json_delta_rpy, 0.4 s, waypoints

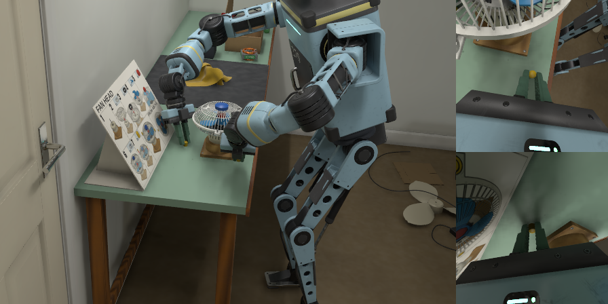R 497 -3 17, -19 38 -91, -88 -47 -1, 14. L 339 179 44, -17 -55 -82, -96 29 1, 14. Base. Camera 733 1821 991, -19 -86 -48, -98 18 6

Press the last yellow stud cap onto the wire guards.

{"right": {"position": {"x": 0.0, "y": 0.1, "z": -0.3}, "grip": 0.00}, "left": {"position": {"x": 35.2, "y": 12.4, "z": 87.4}, "rotation": {"roll": 0.0, "pitch": -0.1, "yaw": 0.4}, "grip": 0.00}, "base": {"forward": 0.1, "left": 0.0, "turn_left": 0.0}}
